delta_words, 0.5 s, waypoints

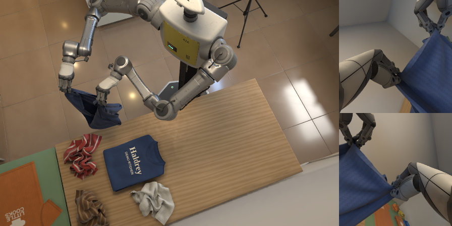R -550 1238 560, -23 72 -66, 10 -66 -75, 0, tips 17 40 135, 27 52 135, 6 53 136, -11 51 131. L -359 1239 495, -23 72 -66, 55 65 53, 0, tips 17 -39 134, 27 -54 136, 6 -57 137, -11 -51 131. Base. Camera 2459, 0 94 33, 100 0 0

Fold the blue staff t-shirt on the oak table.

R right 1t502523491i495487495m500494496r500500500 L right 1t503477491i495514494m499510496r500500500 B500500500
